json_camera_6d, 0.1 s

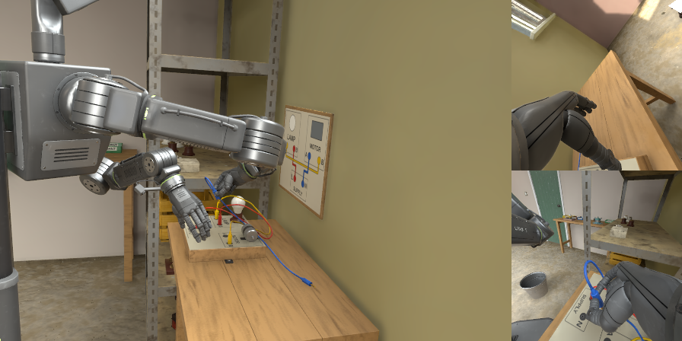R -123 74 1159, -62 79 -4, -34 -22 91, 2, tips 14 28 90, 15 48 92, 6 38 52, -8 37 46, -18 35 43. L -169 159 1018, 21 89 40, -58 -21 78, 81, tips 13 10 103, 18 -89 104, 3 -90 105, -11 -90 102, -24 -88 86. Base. Camera 492, 7 -97 -21
{"right": {"position": [-0.123, 0.074, 1.159], "rotation": [-0.708, -0.578, -0.404, -0.342, -0.220, 0.914], "gripper": 0.002, "thumb": [0.014, 0.028, 0.090], "index": [0.015, 0.048, 0.092], "middle": [0.006, 0.038, 0.052], "ring": [-0.008, 0.037, 0.046], "little": [-0.018, 0.035, 0.043]}, "left": {"position": [-0.169, 0.159, 1.018], "rotation": [-0.784, 0.397, -0.477, -0.584, -0.211, 0.783], "gripper": 0.081, "thumb": [0.013, 0.010, 0.103], "index": [0.018, -0.089, 0.104], "middle": [0.003, -0.090, 0.105], "ring": [-0.011, -0.090, 0.102], "little": [-0.024, -0.088, 0.086]}, "base": [0.000, 0.000, 0.000]}

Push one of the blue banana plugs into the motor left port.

{"right": {"position": [-0.123, 0.074, 1.159], "rotation": [-0.708, -0.579, -0.404, -0.341, -0.221, 0.914], "gripper": 0.000, "thumb": [0.015, 0.036, 0.087], "index": [0.016, 0.041, 0.088], "middle": [0.006, 0.037, 0.053], "ring": [-0.009, 0.036, 0.047], "little": [-0.018, 0.035, 0.043]}, "left": {"position": [-0.169, 0.159, 1.018], "rotation": [-0.784, 0.397, -0.477, -0.584, -0.212, 0.783], "gripper": 0.081, "thumb": [0.013, 0.010, 0.103], "index": [0.018, -0.089, 0.104], "middle": [0.003, -0.090, 0.105], "ring": [-0.011, -0.090, 0.102], "little": [-0.024, -0.088, 0.086]}, "base": [0.000, 0.000, 0.000]}
